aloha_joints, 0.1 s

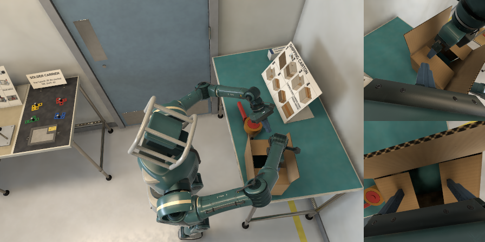R joints 108 3 -121 69 -66 68 67, 539 3 193, 9 0 -100, -15 -99 -1, 110. L joints 57 44 -43 100 -95 74 -20, 536 135 262, 31 -63 -72, -89 -45 0, 0. Torso joints 447. Base. Camera 144 -478 1468, -3 53 -85, 99 -13 -11
[1.002, 0.761, -0.744, 1.740, -1.659, 1.291, -0.355, 0.00, 1.888, 0.045, -2.104, 1.203, -1.145, 1.192, 1.163, 1.00, 0.447, 0.000, 0.000, 0.000]

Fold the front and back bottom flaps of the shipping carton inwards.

[1.007, 0.867, -0.687, 1.908, -1.573, 1.351, -0.280, 0.00, 1.883, 0.043, -2.108, 1.202, -1.147, 1.187, 1.166, 1.00, 0.447, 0.000, 0.000, 0.000]
